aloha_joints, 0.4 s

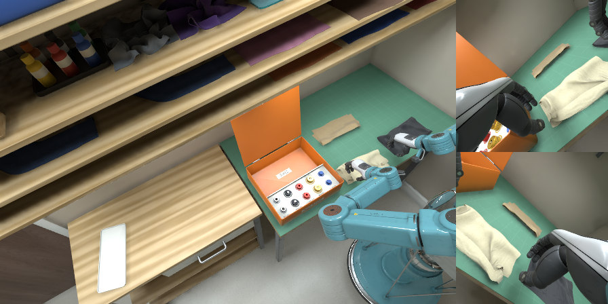R joints 55 36 -91 122 10 -88 94, 399 -111 93, 5 0 -100, 100 -7 5, 32, tips 15 23 124, 21 70 125, 4 70 125. L joints 55 39 -93 123 6 -83 91, 401 115 92, 10 0 -100, -100 3 -10, 31, tips 15 -24 124, 21 -70 126, 4 -70 125. Torso joints 367. Base. Camera 115 719 1178, 54 -14 -83, -47 -87 -16
[0.963, 0.679, -1.628, 2.145, 0.101, -1.442, 1.587, 0.32, 0.015, -0.024, 0.124, 0.021, -0.070, 0.126, 0.004, -0.070, 0.125, 0.959, 0.623, -1.594, 2.121, 0.168, -1.543, 1.636, 0.33, 0.015, 0.023, 0.124, 0.021, 0.070, 0.125, 0.004, 0.070, 0.125, 0.367, 0.000, 0.000, 0.000]

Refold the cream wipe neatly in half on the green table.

[1.010, 0.655, -1.568, 2.084, 0.237, -1.434, 1.535, 0.33, 0.015, -0.023, 0.125, 0.022, -0.069, 0.126, 0.004, -0.069, 0.125, 1.013, 0.635, -1.551, 2.066, 0.271, -1.456, 1.539, 0.34, 0.015, 0.023, 0.125, 0.021, 0.070, 0.125, 0.004, 0.070, 0.126, 0.367, 0.000, 0.000, 0.000]
